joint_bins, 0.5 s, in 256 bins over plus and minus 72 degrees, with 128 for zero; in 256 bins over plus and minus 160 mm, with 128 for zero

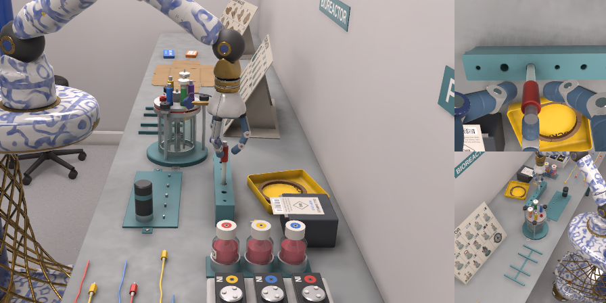R joints 18 49 6 73 -5 58 -79, 612 -149 158, 0 0 -100, 39 92 0, 30, tips 0 -23 147, 20 11 147, -20 12 146. Torso joints 579. Base. Camera 705 -1297 668, -7 91 -41, 100 9 3

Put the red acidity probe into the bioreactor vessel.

128 128 128 128 128 128 128 23 128 136 128 121 124 128 134 124 129 128 128 128 128
